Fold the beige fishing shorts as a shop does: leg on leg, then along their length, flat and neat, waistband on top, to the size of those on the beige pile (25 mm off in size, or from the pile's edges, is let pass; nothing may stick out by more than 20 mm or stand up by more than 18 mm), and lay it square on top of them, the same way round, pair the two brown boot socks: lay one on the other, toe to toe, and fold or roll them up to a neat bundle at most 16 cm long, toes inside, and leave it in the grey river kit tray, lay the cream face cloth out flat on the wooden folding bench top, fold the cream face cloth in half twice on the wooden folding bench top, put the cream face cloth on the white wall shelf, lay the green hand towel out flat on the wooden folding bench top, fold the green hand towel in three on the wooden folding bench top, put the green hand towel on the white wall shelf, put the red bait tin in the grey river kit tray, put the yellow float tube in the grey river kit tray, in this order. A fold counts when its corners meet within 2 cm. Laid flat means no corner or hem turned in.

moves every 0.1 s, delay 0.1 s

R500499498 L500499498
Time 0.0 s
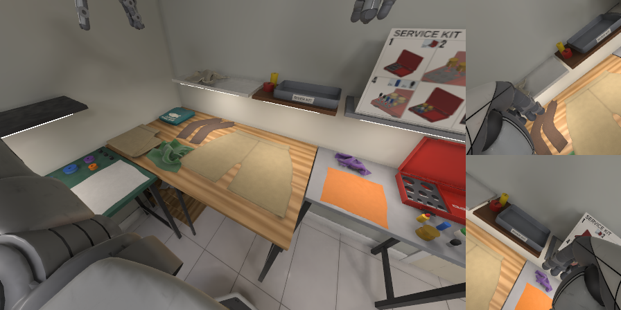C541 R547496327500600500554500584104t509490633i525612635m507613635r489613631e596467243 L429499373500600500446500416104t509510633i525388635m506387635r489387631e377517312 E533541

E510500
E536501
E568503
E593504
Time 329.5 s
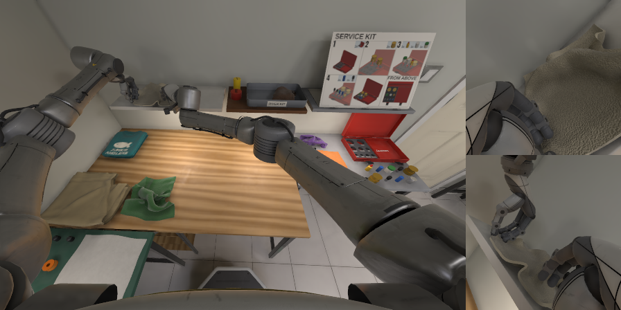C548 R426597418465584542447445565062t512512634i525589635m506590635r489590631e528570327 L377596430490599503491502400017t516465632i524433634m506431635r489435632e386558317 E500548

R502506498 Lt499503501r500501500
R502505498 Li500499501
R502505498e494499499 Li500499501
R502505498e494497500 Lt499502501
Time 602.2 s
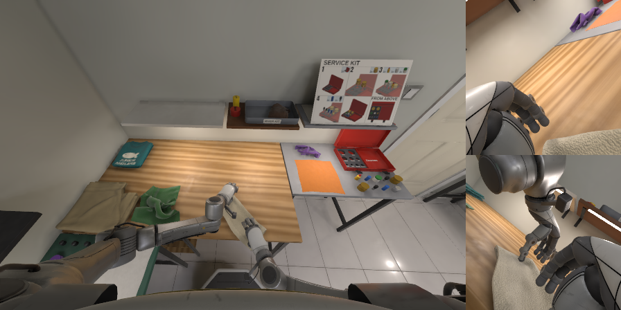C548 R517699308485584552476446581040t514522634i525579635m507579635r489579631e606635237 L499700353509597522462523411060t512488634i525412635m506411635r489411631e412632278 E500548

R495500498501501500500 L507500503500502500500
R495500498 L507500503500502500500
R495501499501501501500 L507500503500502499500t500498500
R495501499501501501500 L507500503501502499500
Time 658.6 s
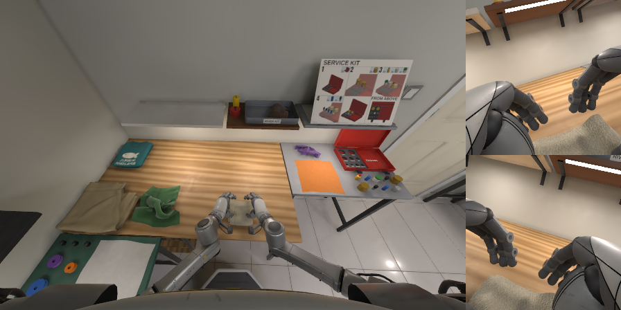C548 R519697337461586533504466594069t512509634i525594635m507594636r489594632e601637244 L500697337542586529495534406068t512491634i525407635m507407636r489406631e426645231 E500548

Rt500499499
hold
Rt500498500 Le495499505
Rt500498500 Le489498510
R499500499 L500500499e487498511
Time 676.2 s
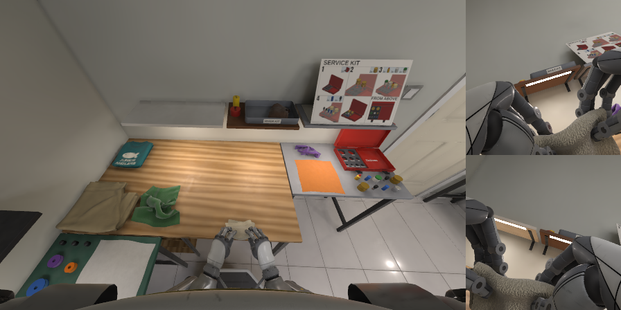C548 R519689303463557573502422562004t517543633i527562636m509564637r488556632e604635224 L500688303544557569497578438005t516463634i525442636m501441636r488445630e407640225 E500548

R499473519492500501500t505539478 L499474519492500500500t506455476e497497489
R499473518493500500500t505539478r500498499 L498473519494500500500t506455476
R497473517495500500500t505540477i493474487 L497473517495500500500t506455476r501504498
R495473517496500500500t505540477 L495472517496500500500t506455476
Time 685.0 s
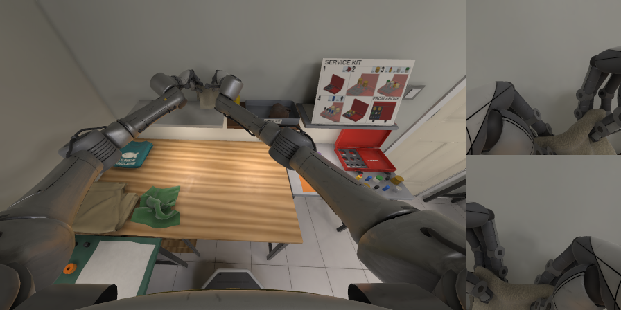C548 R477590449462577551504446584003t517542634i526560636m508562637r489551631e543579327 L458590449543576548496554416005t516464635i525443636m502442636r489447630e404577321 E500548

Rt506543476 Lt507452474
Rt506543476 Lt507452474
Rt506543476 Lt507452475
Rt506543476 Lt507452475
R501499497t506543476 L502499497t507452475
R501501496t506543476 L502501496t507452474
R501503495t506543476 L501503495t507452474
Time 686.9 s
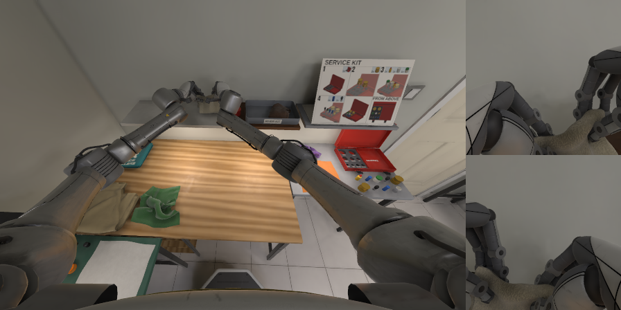C548 R476601442462575554503443582003t517542634i526560636m508562637r489551631e547590323 L458601442543575550496557418005t516464635i525443636m502442636r489447630e402589316 E500548

R500507492501500500500t506543476e498506497 L501508492t507452474
R501507492t506543476 L501507492501500500500t507452474
R501507492t506543476 L501507492t507452474
R502506492501499500500t506543476 L501507492501500500500t507452474
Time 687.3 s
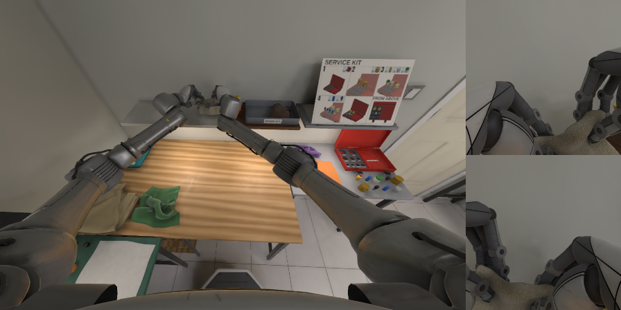C548 R476604440462575554504443582003t517542634i526560636m508562637r489551631e548593322 L458604440544575550496558418005t516464635i525443636m502442636r489447630e401593313 E500548

R501506492t506543476 L501506492t507452474
R501507492501500500500t506543476 L501507492501500500500t507452474
R501507492t506543476 L501507492t507452474
R501507491502500500500t506543476 L501507492501500500500t507452474
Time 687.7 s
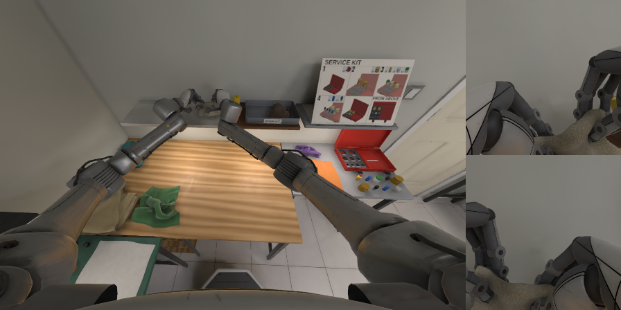C548 R476608437462574555503442581003t517542634i526560636m508562637r489551631e549597320 L458608437544574551496559419005t516464635i525443636m502442636r489447630e401597310 E500548

R501507491t506543476 L501507492502500500500t507452474
R501506492t506542475m497480490 L502507492t507452474
R501506492501499500500t506542475 L501506491501500500500t507452474
R501506491t506543475 L501506491501500500500t507452474
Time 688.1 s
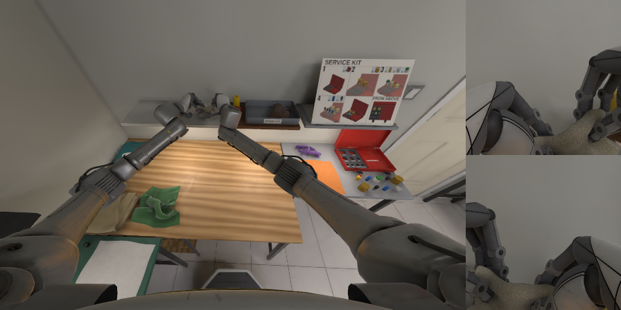C548 R476611434462573556504440580003t517542634i526560636m508562637r489551631e549601317 L458611434544573553496560420005t516464635i525443637m502442637r489447630e401601307 E500548

R501506491502500500500t506543475 L501506491t507452474
R501506491t506543475 L501506491501500500500t507452474
R501506491t506542475 L501506492502500500500t507452474
R501506491501500500500t506542475 L501507492t507452474
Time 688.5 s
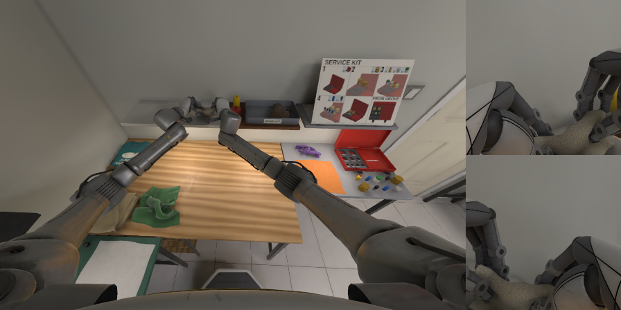C548 R476614431462572558504439579003t517542634i526560636m508562638r489551631e550605315 L458614431544572554496561421005t516464635i525443637m502442637r489447630e401605304 E500548

R501506491502500500500t506542475 L501506491501500500500t507452474
R501505491t506542475e501504497 L501506491501500500500t507452474
R501505493t506542476 L501505492501500500500t507452474
R501503495501499500500t506542476 L501503494t507452474
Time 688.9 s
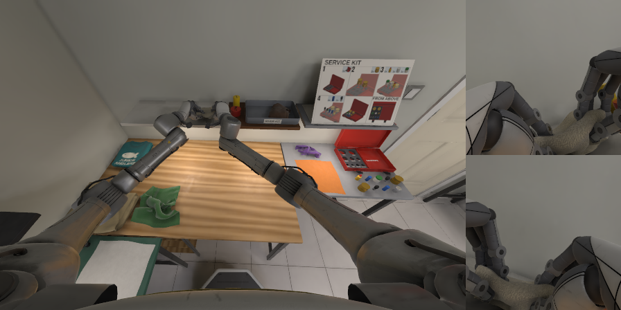C548 R476617428462571559504437578003t517542634i526560636m508562638r489551631e551609312 L458617428544571555496563422005t516464635i525443637m501442637r489447630e401609301 E500548

Rt506542476 Lt507452474
Rt506542475 Lt507452474
Rt506542475 L501501499500500500500t507452474
Rt506542476 Lt507452474
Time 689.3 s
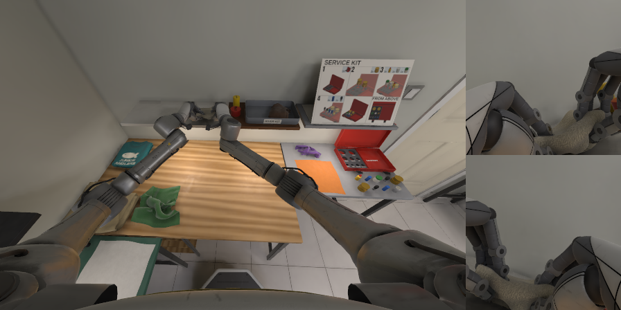C548 R475618428462571559503437577003t517542634i527560636m508563638r489551631e551609312 L458617428544571555496563422005t516464635i525443637m501442637r489447630e401611300 E500548

Rt506541477i494474487m498481490r500501500 L501500499t507454476m504516492r500502499
R502499499t502524489i496488494m499493495r500511502 L501500500t503470487i497513494m504507495r500494501
R502498500t497492499i499512499m499513498r500526502 L501499501t499500498i500486500m503486500r500481502
Rt495471501i499521500m499524499r500536501 L502498501t496522500i500475500m501475500r500471501
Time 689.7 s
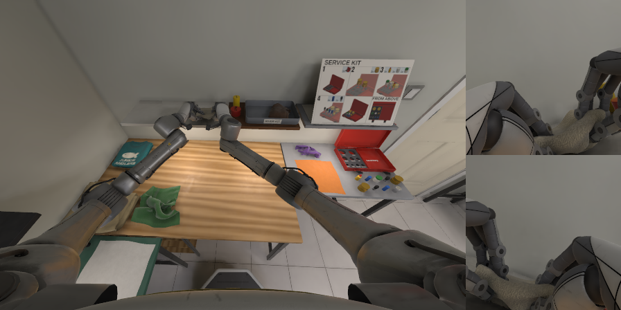C548 R476618428462571559503437577005t517542634i525563636m508565637r489557632e551609312 L457617428544571556496563422007t516463635i525442637m506440637r488442631e402611300 E500548

R501497501t495468500i499525499m499521498r500525499 L502498501t496527500i499474499m501478499r500475500
Ri500520499m499516499 L502497500t496524499i500477498m501480498r500487499
R501498500t497484499i500509499m500506499r500504498 L501498500i500490499m500491499r500492499
Rt498485500i500501500m500502500r500502499 L501500500t498513499m500496500r500496500
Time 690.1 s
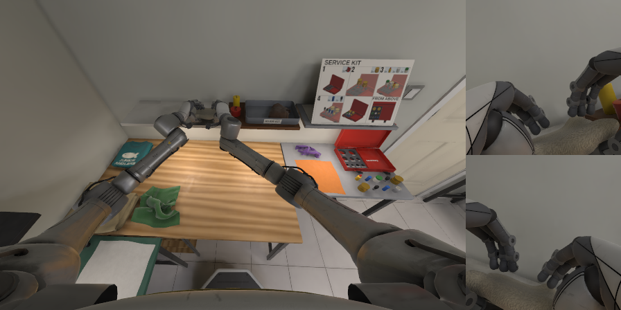C548 R475616429461571559503437577054t514520633i525590635m506590635r489588632e551608313 L458616429544571555496563422055t513482633i525410635m507411635r488414631e402610301 E500548

R502500501t498485500m500499500 L501500501t498512499i500501500
R502500501t498486500 Lt498512500m500501500
Rt498486500 L501500501
R502501500t498486500 L500500501t498511501
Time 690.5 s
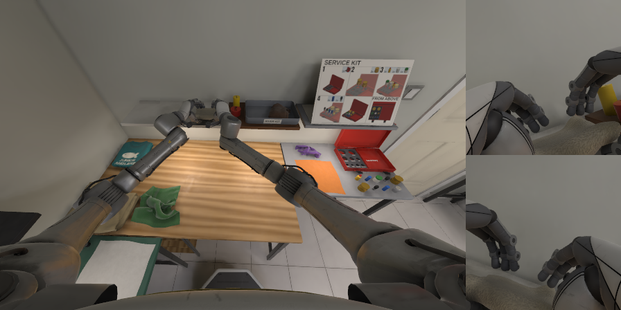C548 R475616429461571559503437577057t513516633i525589635m506589635r489589631e551608313 L458616429544571555496563422058t513485633i525411635m506411635r488411631e402609302 E500548

R502501501 L500500501
R502501501t498486500 L500501501
R502501501 L500501501
R502501501 L500501502
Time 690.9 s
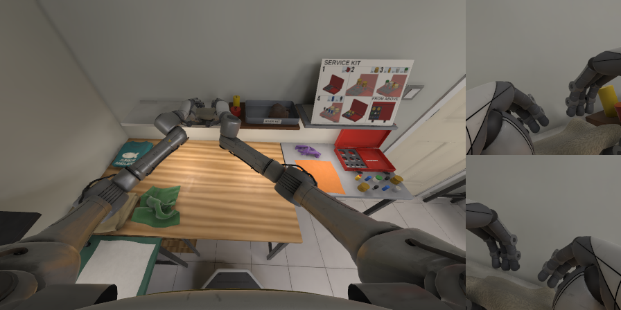C548 R475615430461571559503437577060t512513633i525589635m506589635r489589631e550607314 L458615430544571555496563422060t512488634i525411635m506411635r488411631e402609303 E500548

R502501501 L500501502
R502501502t498489500 L500501502t499507500
R502501502500501500500 L500501502
R503501502t499491500 L500501502t499505500
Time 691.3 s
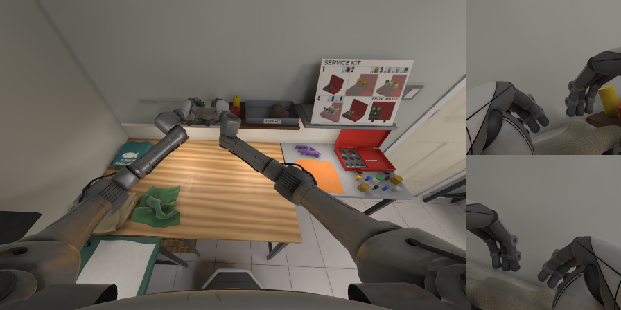C548 R475614431461571559503437578063t512510634i525589635m506589635r489589631e550607315 L458615431544571555496563422063t512491634i525411635m506411635r488411631e402608303 E500548

Rt499492500 L500501502t499503500
R503501502t499494499 L500501502
L501500501t500501500
R502502498t499496500 L501500498t500501501
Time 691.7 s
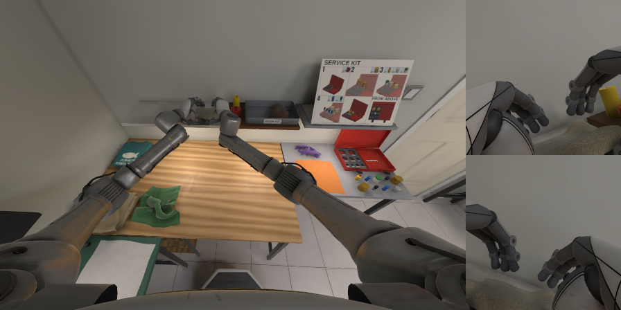C548 R475614432462571559504437578065t512508634i525589635m506589635r489589631e549606315 L458614432544571555496563422064t512491634i525411635m506411635r488411631e403607304 E500548

R502502494t500498500 L500500494t500500501
R502501492t500498500 L500500492t500500501
R502500491t499497500 L500500491t500501500
R501500490 L500499491t500501499
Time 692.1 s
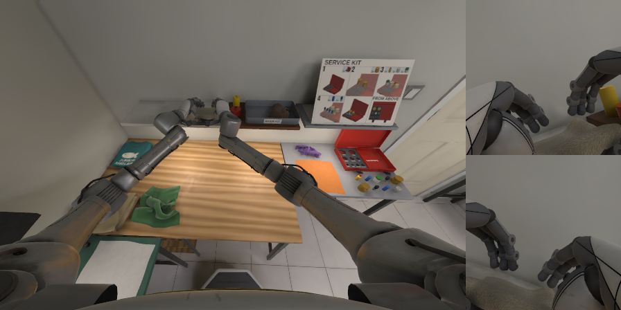C548 R476615429462571559504437578062t512511634i525589635m506589635r489589631e551608313 L458615429544571555496563422060t512488635i525411635m506411635r488411631e401609301 E500548

R501500490 L500499491e496499498
R501500491t499497500 L500500492
R501500492 L500500492t500499500
R501500492 L500499492t500499500
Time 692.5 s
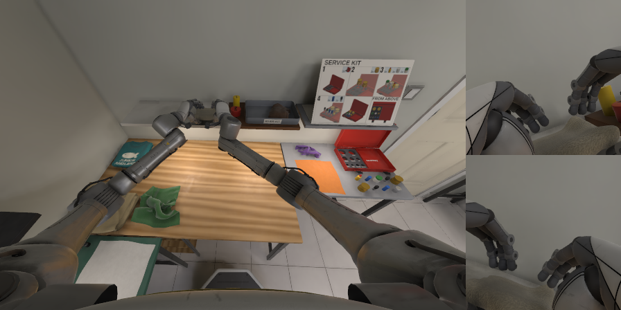C548 R476615426462571559504437578061t512512634i525589635m506589635r489589631e552610311 L457615426544571555496563422060t512488634i525411635m506411635r488411631e399610299 E500548

R501500491t500497500 L500499492
R501500491 L501499492
R501500491 L500499492
R501500491e504501500 L500499492
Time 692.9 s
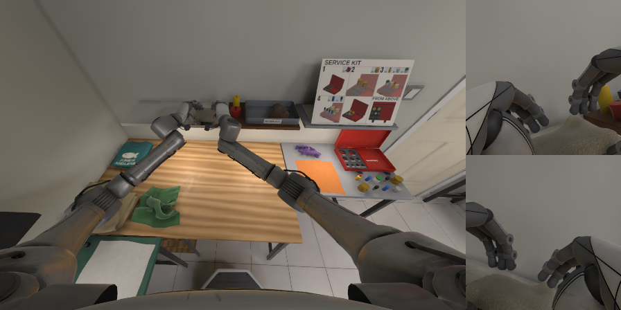C548 R476615423462571559504437578060t512513634i525589635m506589635r489589631e553611310 L457615423543571555496563422060t512487634i525411635m506411635r488411631e398611297 E500548

R501500492e504501500 L500499492
R501500492t499497500 L501500492
R501500492 L501499492
R501499491 L500499491
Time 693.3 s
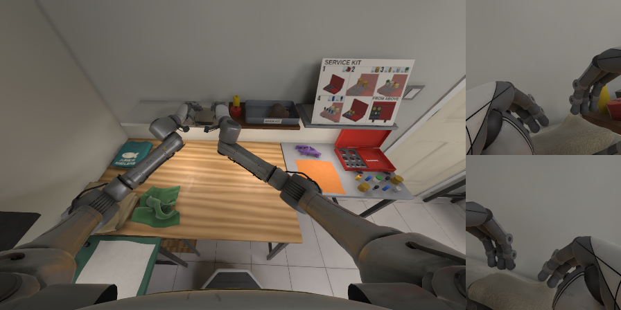C548 R475615420462571559504437578060t512513634i525589635m506589635r489589631e555612309 L456615420544571555496563422060t512487634i525411635m506411635r488411631e397612295 E500548

R501499492t500500499 L500499492
Rt500502500 L501499495
hold
Rt500502500
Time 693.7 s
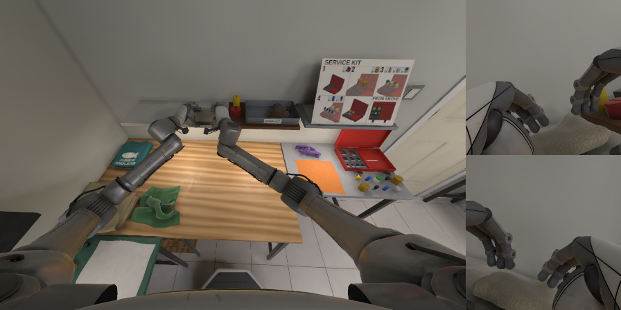C548 R475615418462571559504437577061t512512634i525589635m506589635r489589631e556614308 L456615418544571555496563422060t512487634i525411635m506411635r488411631e396613293 E500548

hold
R501498498
hold
L501497498
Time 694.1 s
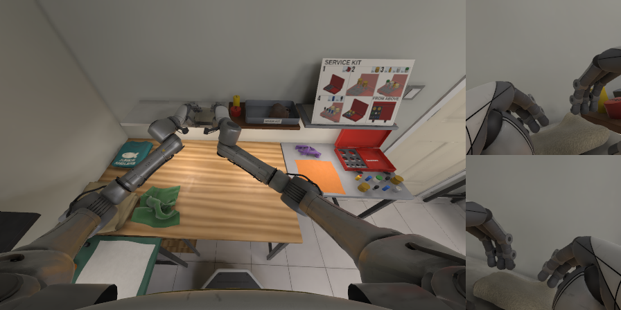C548 R475615418462571559504437578059t512513634i525589635m506589635r489589631e556614308 L456615418544571555496563422060t512487634i525411635m506411635r488411631e396613293 E500548

hold
hold
R502498499 L500498499
R503493499498500500500 L499493499499500500500
R504487498497500500500 L498487499497500500500
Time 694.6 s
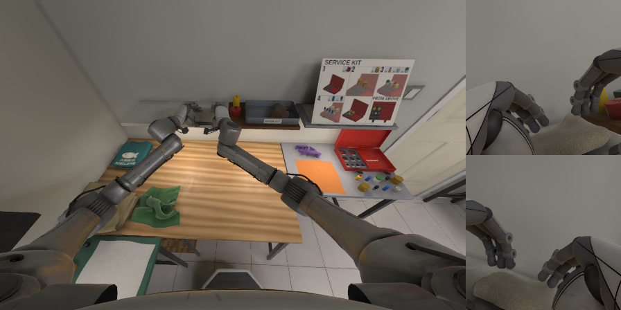C548 R475615418462571559504437578059t512513634i525589635m506589635r489589631e556614308 L456615418544571555496563422060t512487634i525411635m506411635r488411631e395613293 E500548

R505481497495500500500 L496481500495500501500
R505478498493500500500 L494478501493500501500
R505478499492500500500e506481516 L491478501492500500500
R503481500492499500500e509476519 L490481501491500500500
